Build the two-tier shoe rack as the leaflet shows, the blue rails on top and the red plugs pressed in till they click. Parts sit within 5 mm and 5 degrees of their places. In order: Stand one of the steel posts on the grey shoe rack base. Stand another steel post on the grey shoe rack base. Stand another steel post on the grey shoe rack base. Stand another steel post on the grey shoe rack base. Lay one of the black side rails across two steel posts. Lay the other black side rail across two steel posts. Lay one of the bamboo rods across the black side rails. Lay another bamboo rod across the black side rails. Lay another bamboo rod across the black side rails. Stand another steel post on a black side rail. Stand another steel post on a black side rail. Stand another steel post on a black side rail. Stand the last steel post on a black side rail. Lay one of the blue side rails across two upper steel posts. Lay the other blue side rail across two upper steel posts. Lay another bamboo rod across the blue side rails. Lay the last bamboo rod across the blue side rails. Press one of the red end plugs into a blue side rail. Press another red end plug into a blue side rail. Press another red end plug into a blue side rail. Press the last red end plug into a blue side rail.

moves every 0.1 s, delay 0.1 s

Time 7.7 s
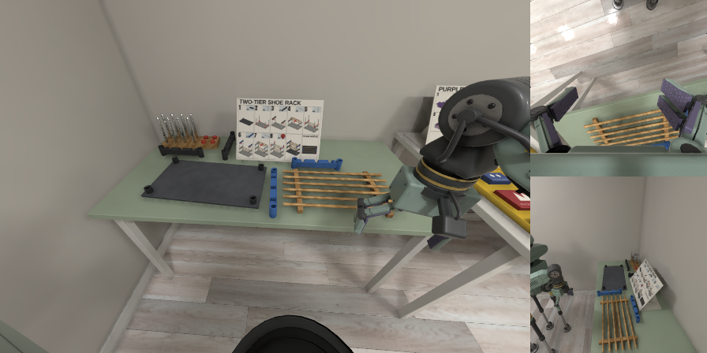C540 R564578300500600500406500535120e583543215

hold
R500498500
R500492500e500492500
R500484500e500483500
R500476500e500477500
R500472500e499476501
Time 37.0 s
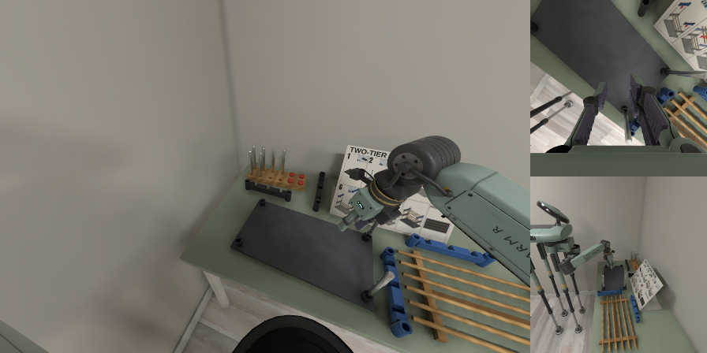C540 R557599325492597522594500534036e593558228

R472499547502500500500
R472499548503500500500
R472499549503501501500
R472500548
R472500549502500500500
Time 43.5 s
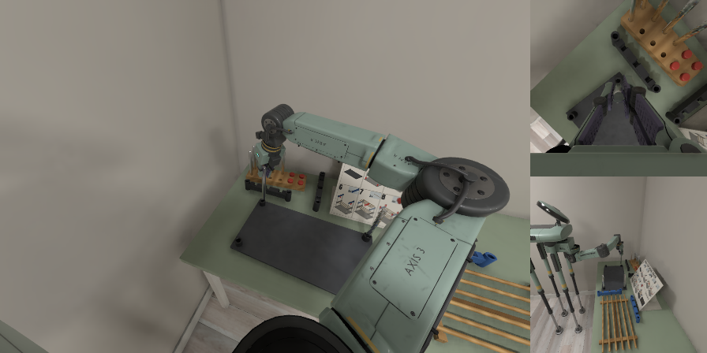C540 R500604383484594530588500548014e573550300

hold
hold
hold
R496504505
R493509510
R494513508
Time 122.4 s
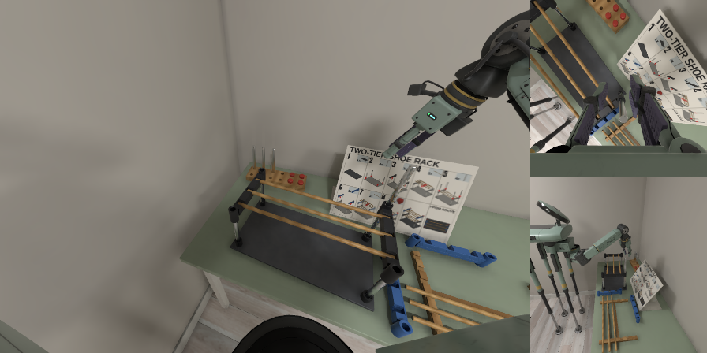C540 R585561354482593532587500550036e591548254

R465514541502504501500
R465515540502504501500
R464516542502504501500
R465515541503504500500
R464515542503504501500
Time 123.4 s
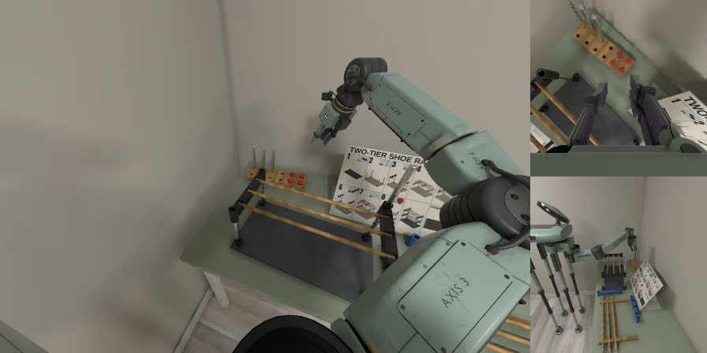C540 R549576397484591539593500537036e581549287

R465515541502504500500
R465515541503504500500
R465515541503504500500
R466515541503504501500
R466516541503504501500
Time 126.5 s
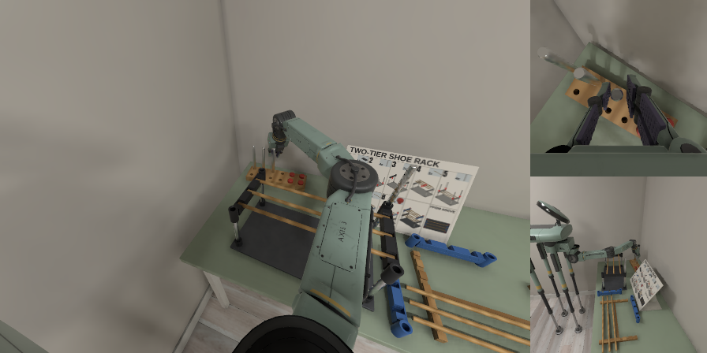C540 R512618440489587549597500523026e549568325

hold
hold
hold
hold
hold
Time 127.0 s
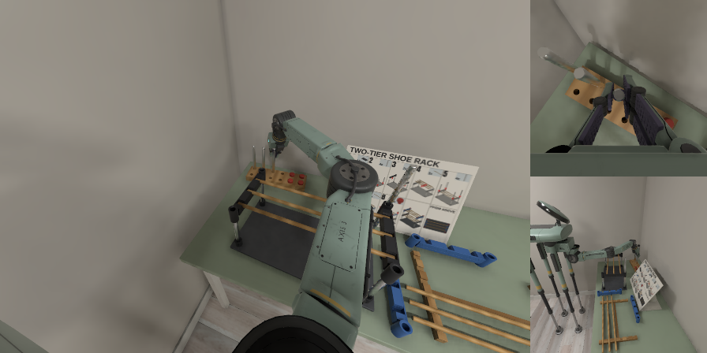C540 R512618440489587549597500523014e549568325

R500487500
R500472500
R500455499
R500448499
R500443499500499500500
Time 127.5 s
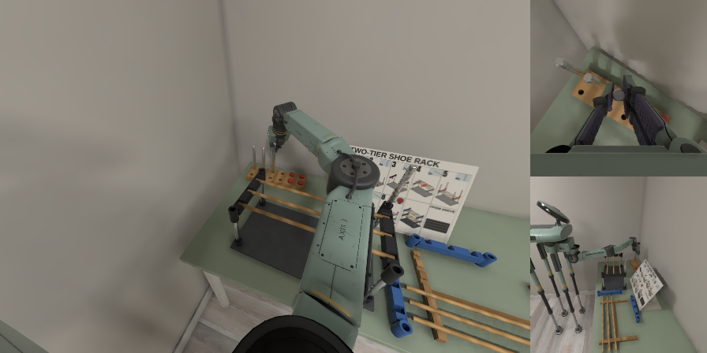C540 R512608440489587549597500523014e548564325

R502442496
R505445488500499500500
R510450478500499500500
R515460466500499500500
R519471457
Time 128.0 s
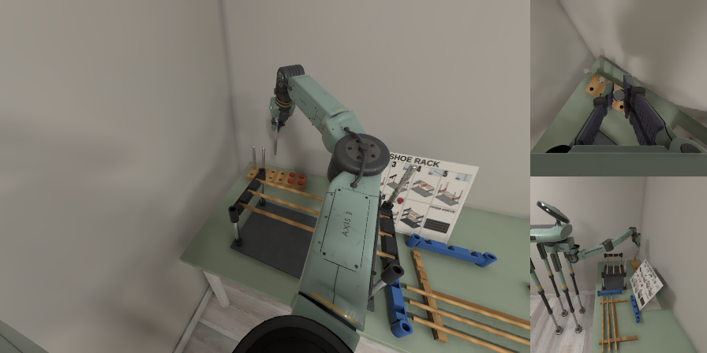C540 R514579435488586549597500525014e547550321

R522483451499499500500e544490463
R522491448499498501500e546505464
R523495447499498501500e544508462
R524496446e539504459
R523496447499499500500
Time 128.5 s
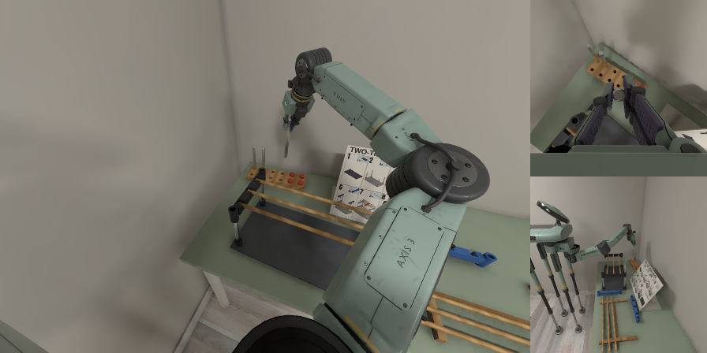C540 R525569409487586549596500526014e569547302

R523496447499499500500
R523496447
R524496445498498500500
R523496446
R523497447
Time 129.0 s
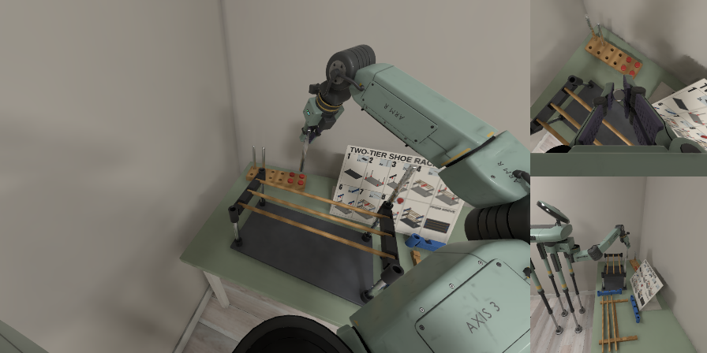C540 R535567384487586549596499527014e585547278

R524497446499499501500
R524496445
R524495445499498501500
R524495446
R524496447e503511449
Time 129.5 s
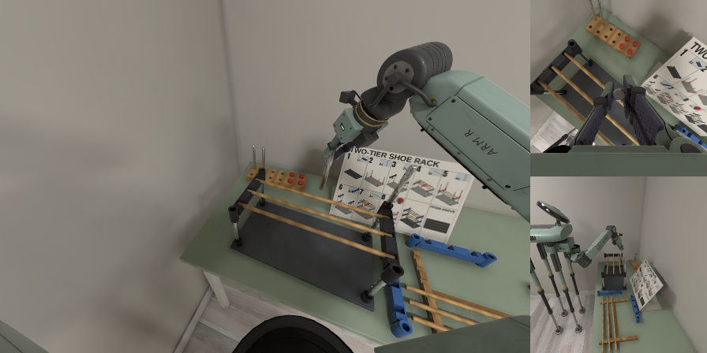C540 R549564354485586548595500530014e593553252

R523496447499499500500
R523496446
R523496446499499500500
R524496446499499500500
R523496447499498500500
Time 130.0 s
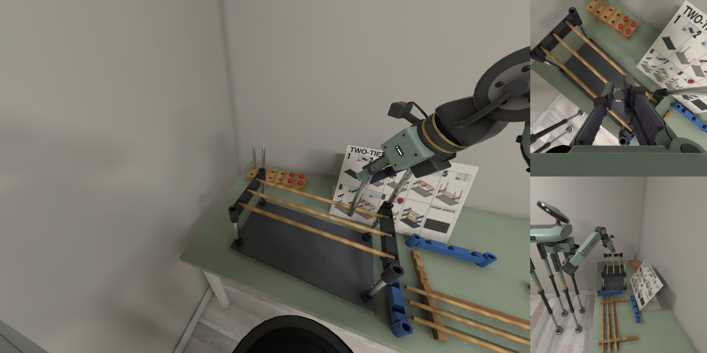C540 R561562326485586548595499531014e593561226

R524496446
R523496446e480507449
R523496448500499501500e473497446
R521495451e470494449
R517498462e477498465
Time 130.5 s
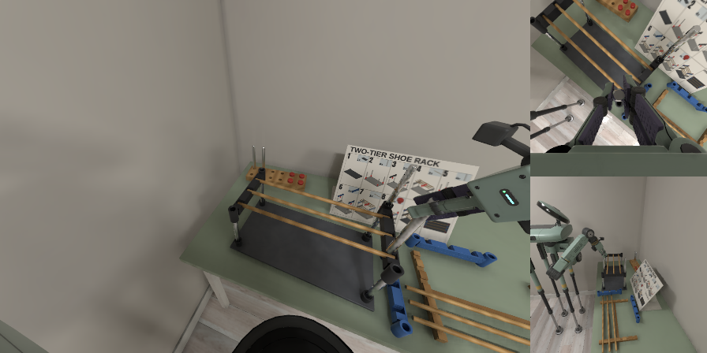C540 R572560298484586548594499533014e585567202

R512501474499499500500e482497475
R506504487e487495484
R502505495e491495490
R501505500e496499495
R501505500e498501497
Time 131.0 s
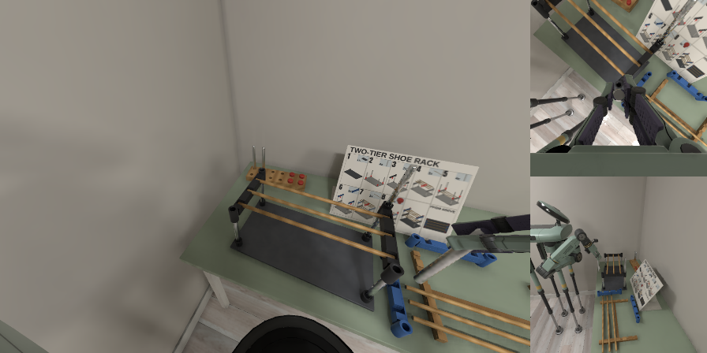C540 R577560286483587547594500534014e576565189

R500503500
hold
hold
hold
R496502511
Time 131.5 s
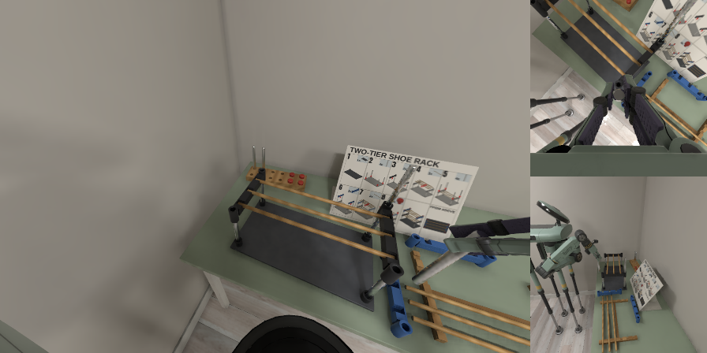C540 R577562286483587547594500534014e575566188

R492504521
R491505522
R494506515
R497509507
R499513502
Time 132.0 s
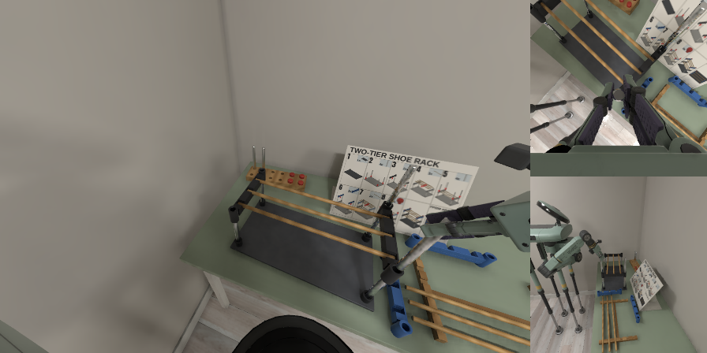C540 R574564295483587547594500534014e578564193

R500514500
R500514499
R500515499
R500513500
R500508500
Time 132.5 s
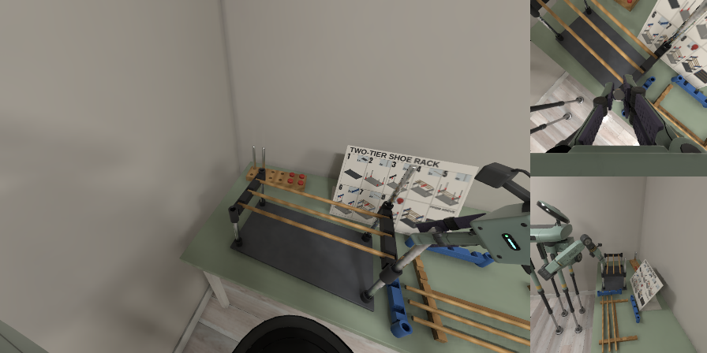C540 R574572295483587547594500534014e578569191

R500503500
hold
hold
R500501500500500500522
hold
hold
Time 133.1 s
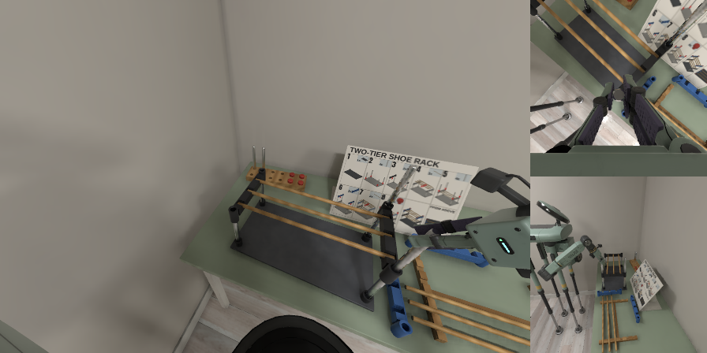C540 R574573295483587547594500534014e578570191

hold
hold
hold
R500494500
R500483500
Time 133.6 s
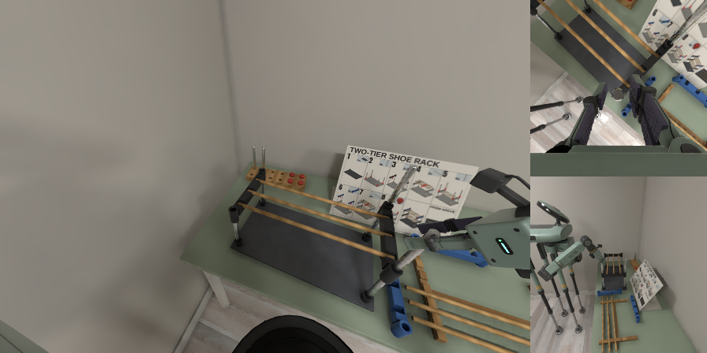C540 R574573295483587547594500534036e578570191

R498472504
R495466510500501500500
R489472522500503500500
R481488537500504500500e507470524
R476504547500504500500e508473527
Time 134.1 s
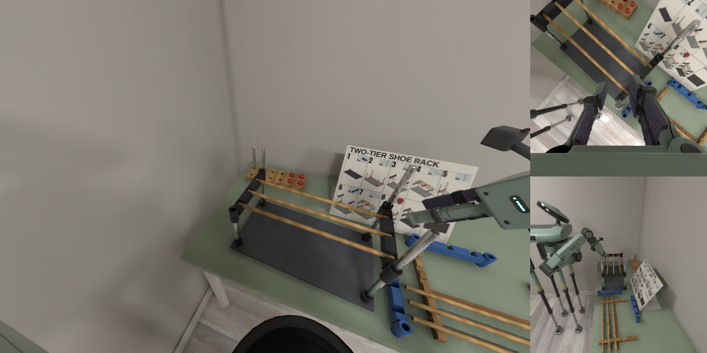C540 R571560301484587547595500532036e580560196

R476511549500504500500
R475513549501505500500
R475514549501505500500
R475514549501505500500e510485542
R476514549501505500500e514494549
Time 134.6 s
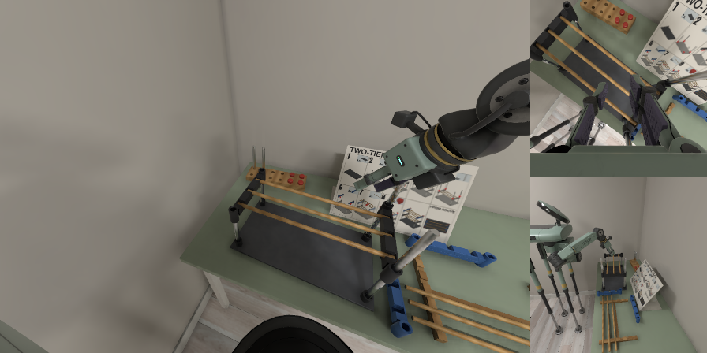C540 R560565324488587548597500525036e584546213

R476514549501505500500e515501555
R475515550501505500500e514506560
R475515548501504500500e508505559
R475514548501504500500e504505558
R475514549501505500500e500505560
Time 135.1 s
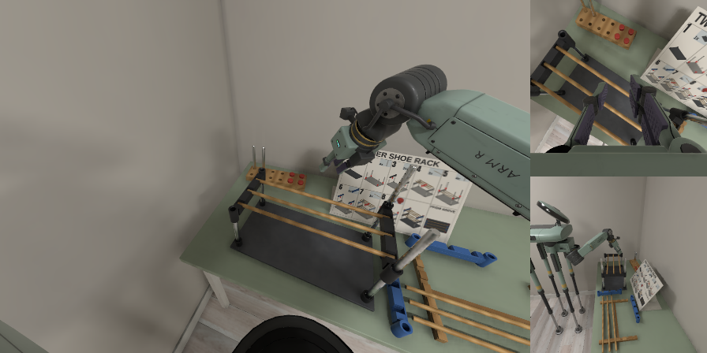C540 R547572349492587548599500517036e590545242

R475514550501505500500e495503558
R475514550501505500500e492508559
R475514550501505500500e488508557
R475515550501505500500e483503553
R476515548501505499500
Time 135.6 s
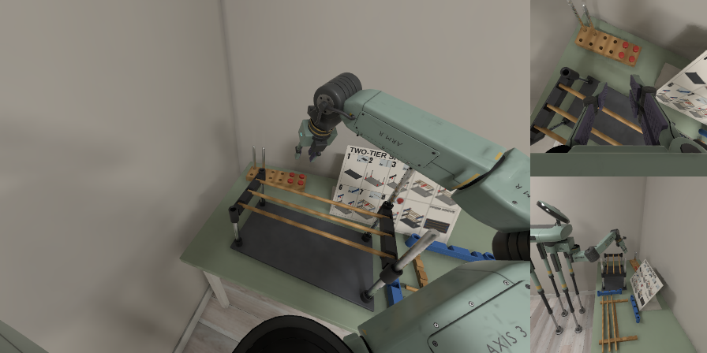C540 R533579377496587549600501508036e587548273

R475515549501505499500
R475515549501505500500
R476514549501505500500
R475514549501505500500
R475515549501504500500
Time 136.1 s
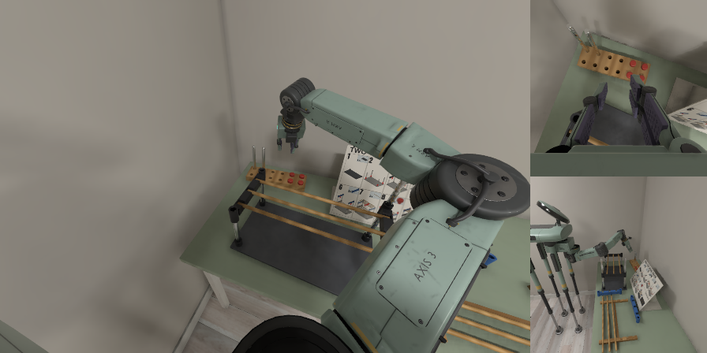C540 R521586400500587549600500500036e574547297

R475515549501504500500
R476515550501505499500
R476515549501505499500
R476515547501505500500
R478514545501504500500
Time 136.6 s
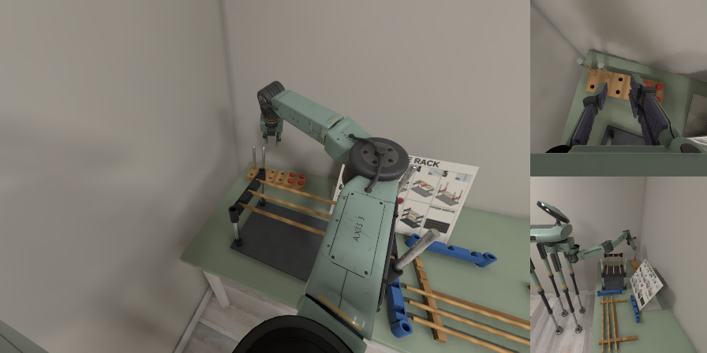C540 R507593428504587549600500491036e552552319

R481513539501503499500
R486511529501503499500
R492510517
R497509508
R500509503
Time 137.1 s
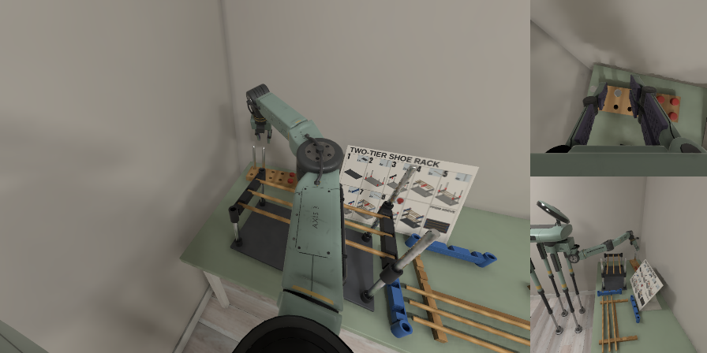C540 R500599443507587549599500486036e530558330

R500507500501500500500
R500504500
R501502500
hold
hold
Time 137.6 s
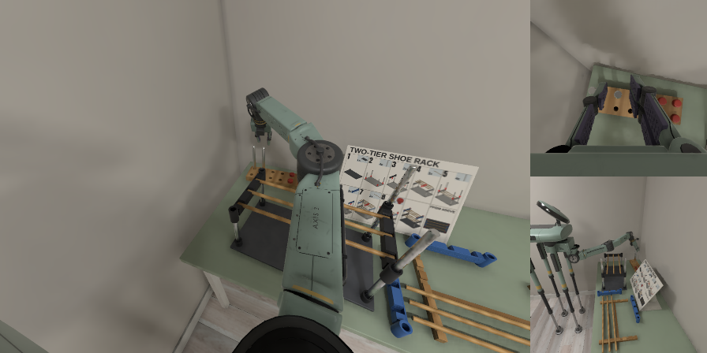C540 R500601443507587550599500486036e531559331

hold
R500513500
R500526500
R501534500
R500533500
R499526500
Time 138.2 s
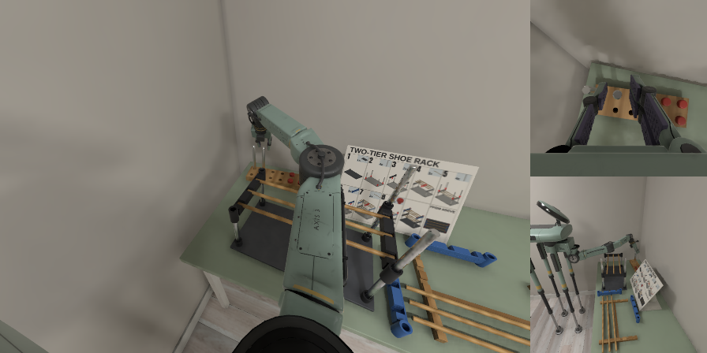C540 R500610443507587549599500486036e533563331

R500519500
R501509500
hold
hold
R500500500500500500464
hold
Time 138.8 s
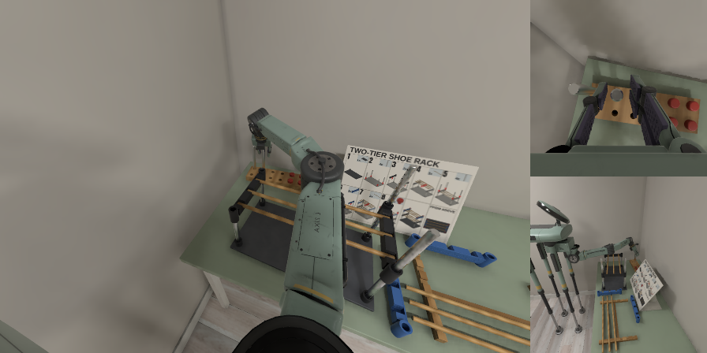C540 R500618443507587550599500486036e534567331

hold
hold
hold
hold
hold
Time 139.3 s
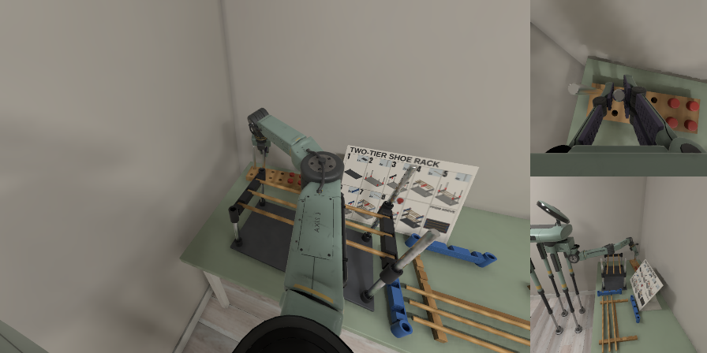C540 R500618443507587550599500486015e534567331

hold
hold
hold
R500489500
R499475499
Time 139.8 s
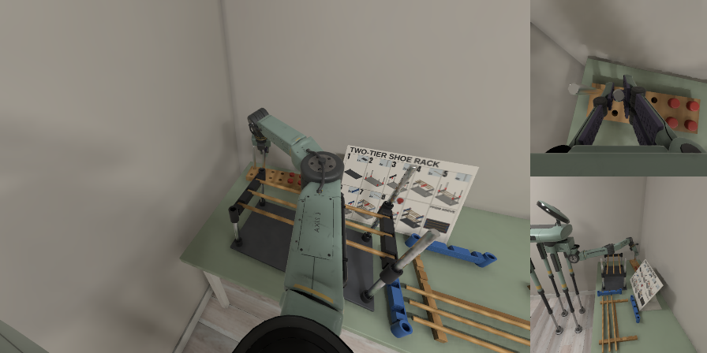C540 R500618443507587550599500486014e534567331

R498460498500501500500
R497452495500503500500
R493450488500504500500
R487451480500504500500
R482458472500504500500
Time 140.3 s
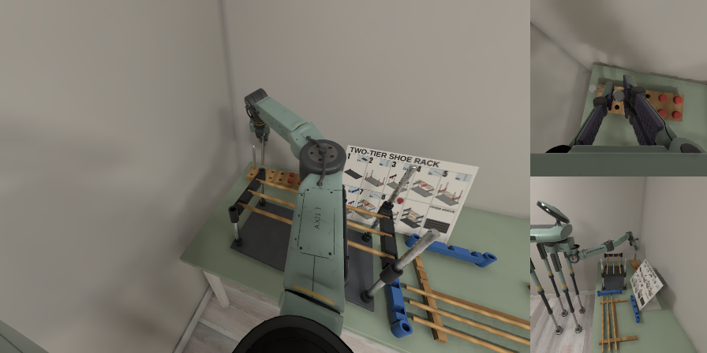C540 R498598441508586550599500483014e532557330

R479466466499504500500
R477472460499504500500e510483490
R478475457499504500500e512491492
R485476454499504500500e516498493
R491476452499504500500e517494490
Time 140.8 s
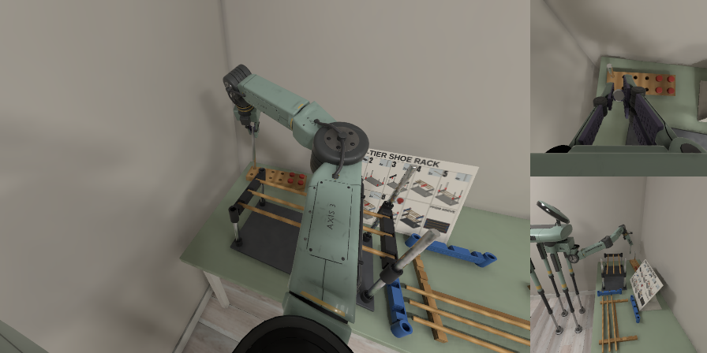C540 R488580423512586549597500476014e537546324

R499477452499505500500e519488486
R505477452499505500500
R510477452499504500500
R514478453499504500500
R516478455499504500500
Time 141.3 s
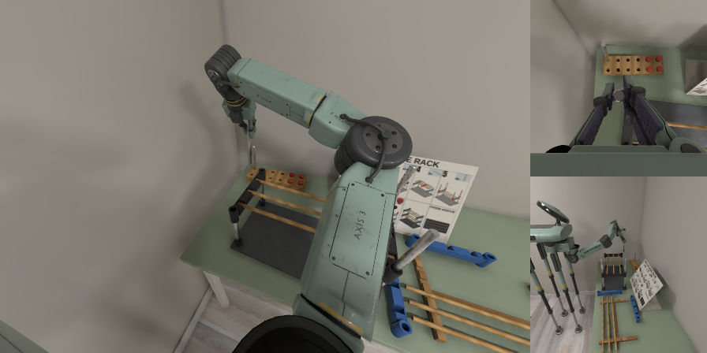C540 R487568398515586548595500469014e548540316

R517481460498504500500
R514486468499503500500
R511493478499502500500
R506500489
R502505496499501500500
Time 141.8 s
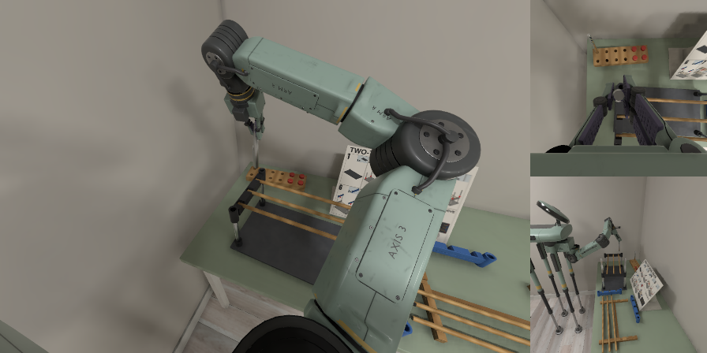C540 R495560379518586547593500464014e557535306

R500506500
R500505500
hold
hold
hold
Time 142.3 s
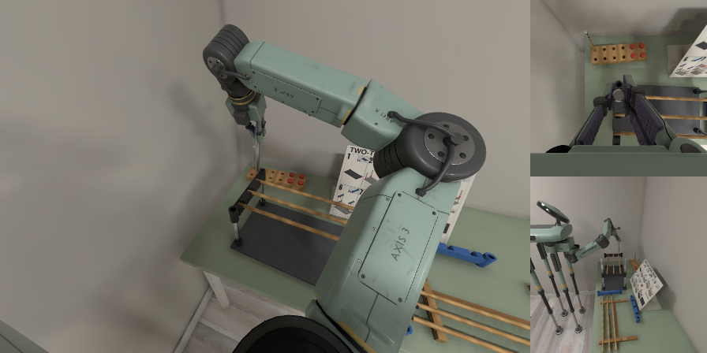C540 R495562378519587546593500463014e558535306

R505502511
R509504521
R509506522
R506506515
R503509507
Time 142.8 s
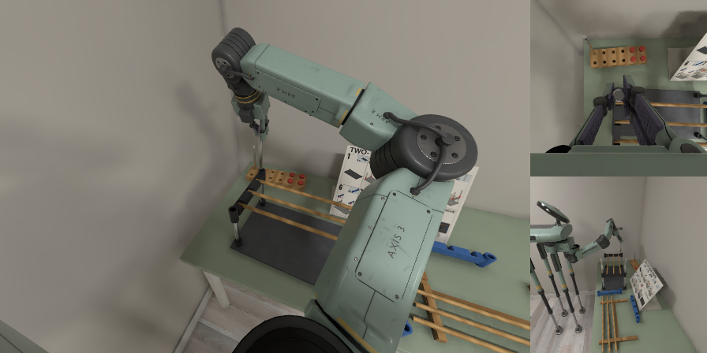C540 R498563385518587546593500463014e557537307

R501512502
R500515500
R500514500
R500515500
R500514500
